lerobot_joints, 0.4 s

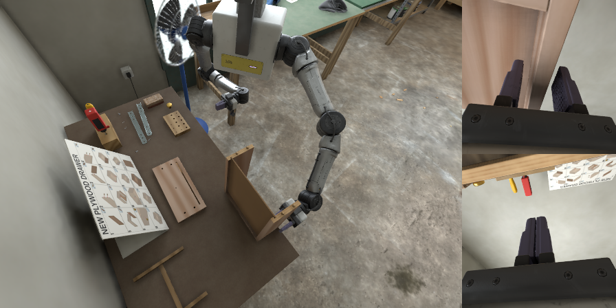R joints -27 8 -62 120 -111 -97 81, 180 -94 819, 76 -65 -1, 65 76 0, 0. L joints 69 40 -101 47 41 43 44, 745 330 869, 76 -65 0, 65 76 0, 40. Torso joints 282. Base. Camera 1007 170 1700, -52 -10 -85, -27 96 5
{"right_j1.pos": -27.5, "right_j2.pos": 8.3, "right_j3.pos": -61.9, "right_j4.pos": 119.6, "right_j5.pos": -111.2, "right_j6.pos": -97.5, "right_j7.pos": 81.4, "right_grip.pos": 0, "left_j1.pos": 68.9, "left_j2.pos": 39.7, "left_j3.pos": -100.9, "left_j4.pos": 47.0, "left_j5.pos": 41.4, "left_j6.pos": 42.6, "left_j7.pos": 44.4, "left_grip.pos": 42, "t1.pos": 282.4, "forward.pos": 0.0, "left.pos": 0.0, "turn_left.pos": 0.0}

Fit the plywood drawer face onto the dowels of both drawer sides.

{"right_j1.pos": -27.5, "right_j2.pos": 8.3, "right_j3.pos": -61.9, "right_j4.pos": 119.6, "right_j5.pos": -111.2, "right_j6.pos": -97.5, "right_j7.pos": 81.4, "right_grip.pos": 5, "left_j1.pos": 67.7, "left_j2.pos": 47.2, "left_j3.pos": -99.6, "left_j4.pos": 55.8, "left_j5.pos": 41.3, "left_j6.pos": 42.1, "left_j7.pos": 41.8, "left_grip.pos": 42, "t1.pos": 282.4, "forward.pos": 0.0, "left.pos": 0.0, "turn_left.pos": 0.0}
